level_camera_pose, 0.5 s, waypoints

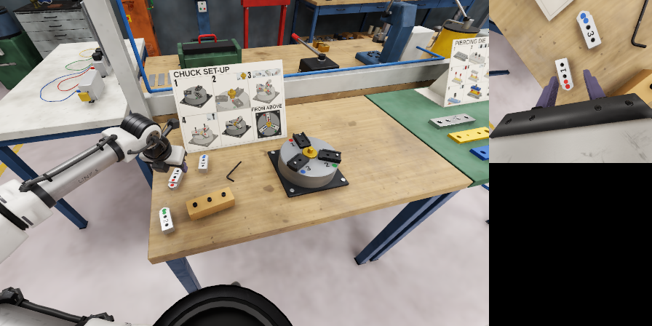R -218 497 461, 4 93 38, 99 1 -14, 48. Base. Head -14 46. Camera 577, 0 72 70, 100 0 0
R446624365504593538599501486048 B500500500 E500500

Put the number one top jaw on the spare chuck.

R440630365505593538599500487048
